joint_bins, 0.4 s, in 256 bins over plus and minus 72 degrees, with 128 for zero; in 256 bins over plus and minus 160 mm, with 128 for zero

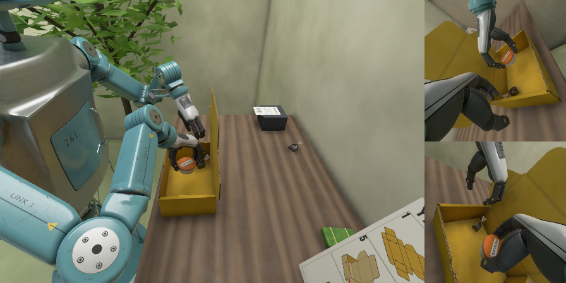R joints 72 24 -75 122 38 -85 56, 440 3 102, 0 0 -100, 84 54 0, 49, tips 15 14 124, 21 77 126, 5 78 125. L joints 38 33 -25 131 47 -92 -7, 455 151 117, 16 9 -98, -58 82 -2, 49, tips 15 -15 124, 21 -79 125, 4 -79 125. Torso joints 244. Base. Camera 507 -490 562, 2 80 -60, 100 -2 1

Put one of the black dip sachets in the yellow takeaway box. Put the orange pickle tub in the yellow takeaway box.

117 129 119 119 113 142 128 90 128 127 128 128 128 128 128 128 128 108 145 160 131 142 130 137 134 128 128 128 128 128 128 128 128 128 128 128 128 128
